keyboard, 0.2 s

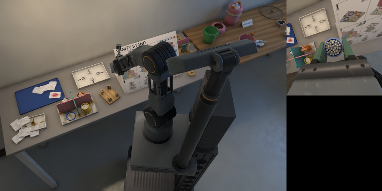R -128 962 892, -19 75 63, 95 0 30, 45. Base. Camera 1219, 1 81 59, 100 -1 0

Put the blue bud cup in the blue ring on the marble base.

> a43 f2 s24 q1 x6
